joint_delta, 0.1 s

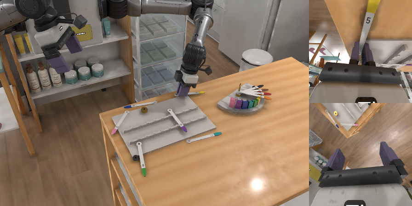R joints 102 23 -71 92 -80 93 11, 526 -26 335, 13 31 -94, 88 -47 -3, 94. L joints 69 79 -82 115 92 -74 118, 415 394 24, 0 -21 -98, 99 -10 2, 11. Torso joints 624. Base. Camera 1290 -50 768, -72 27 -64, 35 94 0

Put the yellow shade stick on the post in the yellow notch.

L508503508505508486502489 B500500500
